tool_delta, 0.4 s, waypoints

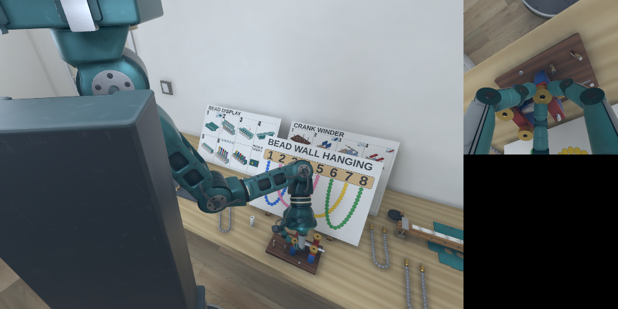R 187 660 472, 1 100 0, -1 0 100, 18, tips 0 -15 151, 16 9 152, -15 9 152. Base. Camera 738, -2 56 83, 100 3 0

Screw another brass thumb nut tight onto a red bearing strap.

R499502499500500518503t500526484i464479470m533481474 B500500500
